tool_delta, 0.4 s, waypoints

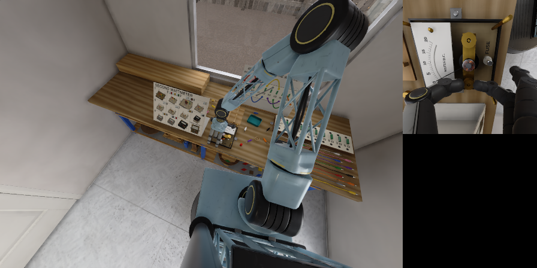R 121 853 492, 0 100 0, -42 0 -91, 17, tips 0 -23 157, 30 95 176, 0 17 160, -30 95 176. Base. Camera 1663, 0 87 49, 100 0 0

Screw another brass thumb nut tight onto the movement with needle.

R500500497500500502503t500498500i500500500m500502500r500501500 B500500500
